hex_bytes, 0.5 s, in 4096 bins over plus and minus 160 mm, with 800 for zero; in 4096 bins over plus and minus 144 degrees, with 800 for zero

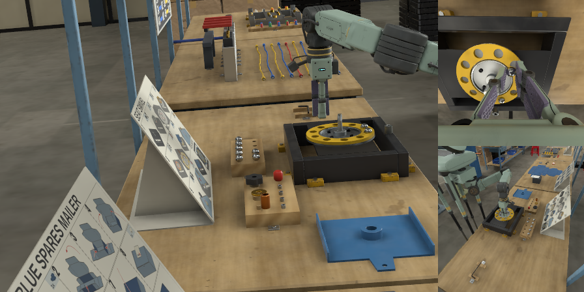R 236 488 1838, -1 100 0, 1 0 100, 18. Base. Camera 614, -3 29 96, 100 9 0

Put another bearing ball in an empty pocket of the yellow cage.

46185F8EF800800800FFF800800800
